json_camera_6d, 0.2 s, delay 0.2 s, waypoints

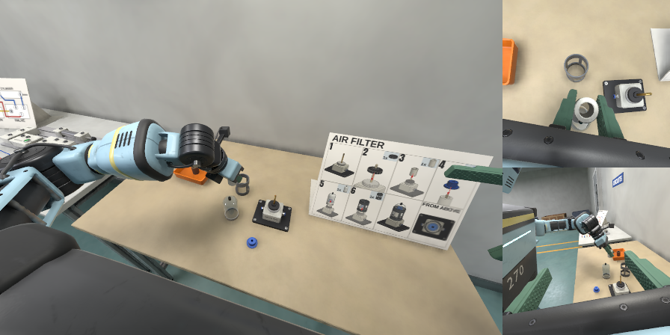R 297 50 216, -94 -16 28, 31 -70 64, 110. L -56 29 535, 27 35 90, 84 36 -40, 29. Base. Head 15 42. Camera 1408, 0 -74 -67
{"right": {"position": [0.297, 0.050, 0.216], "rotation": [-0.095, -0.690, -0.717, 0.314, -0.705, 0.637], "gripper": 0.110}, "left": {"position": [-0.056, 0.029, 0.535], "rotation": [0.465, -0.863, 0.197, 0.842, 0.362, -0.399], "gripper": 0.029}, "base": [0.000, 0.000, 0.000], "head": [0.267, 0.736]}

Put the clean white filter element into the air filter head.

{"right": {"position": [0.297, 0.050, 0.216], "rotation": [-0.094, -0.690, -0.718, 0.314, -0.704, 0.636], "gripper": 0.110}, "left": {"position": [0.055, 0.050, 0.524], "rotation": [0.508, -0.843, 0.175, 0.808, 0.396, -0.436], "gripper": 0.024}, "base": [0.000, 0.000, 0.001], "head": [0.265, 0.736]}
